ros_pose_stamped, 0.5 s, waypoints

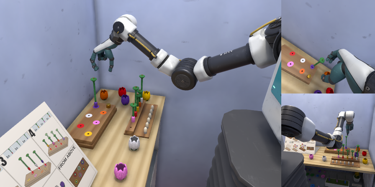R 625 -390 238, 1 0 -100, 100 0 1, 49, tips 15 15 125, 24 79 125, 6 79 126, -10 40 66, -21 39 59. Base. Camera 292 452 597, 16 -86 -48, -98 -20 3
pose: {position: {x: 0.6253, y: -0.3901, z: 0.2380}, orientation: {x: 0.706, y: 0.708, z: 0.005, w: 0.003}}
gripper: {position: 0.0494}
thumb: {thumb_x: 0.0151, thumb_y: 0.0146, thumb_z: 0.1246}
index: {index_x: 0.0236, index_y: 0.0788, index_z: 0.1255}
middle: {middle_x: 0.0064, middle_y: 0.0791, middle_z: 0.1255}
ring: {ring_x: -0.0102, ring_y: 0.0399, ring_z: 0.0656}
little: {little_x: -0.0212, little_y: 0.0393, little_z: 0.0592}
base: {forward: 0.0000, left: 0.0000, turn_left: 0.000}

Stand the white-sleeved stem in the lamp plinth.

pose: {position: {x: 0.4658, y: -0.4856, z: 0.2131}, orientation: {x: 0.826, y: 0.563, z: -0.001, w: 0.002}}
gripper: {position: 0.0492}
thumb: {thumb_x: 0.0152, thumb_y: 0.0149, thumb_z: 0.1247}
index: {index_x: 0.0236, index_y: 0.0783, index_z: 0.1256}
middle: {middle_x: 0.0063, middle_y: 0.0786, middle_z: 0.1255}
ring: {ring_x: -0.0103, ring_y: 0.0398, ring_z: 0.0656}
little: {little_x: -0.0208, little_y: 0.0394, little_z: 0.0593}
